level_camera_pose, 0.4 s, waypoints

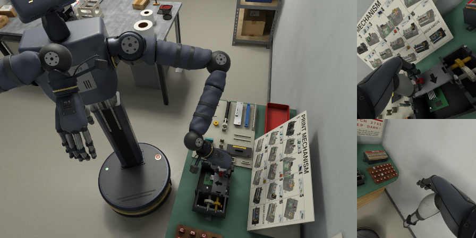R -285 544 375, 0 100 0, 22 0 -98, 96, tips 15 -12 123, 21 106 124, 4 106 125, -13 107 122, -28 104 102. L 109 940 443, 6 100 -2, -97 6 23, 10, tips 14 -32 124, 25 -56 125, 6 -58 125, -10 -43 56, -22 -41 51. Base. Camera 1020, -6 79 62, 100 8 0
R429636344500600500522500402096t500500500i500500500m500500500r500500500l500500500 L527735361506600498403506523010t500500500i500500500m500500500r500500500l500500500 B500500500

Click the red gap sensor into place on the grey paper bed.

R429636343500600500522500402096 L527735360506600498403506523000t507469487i495515494m499515493
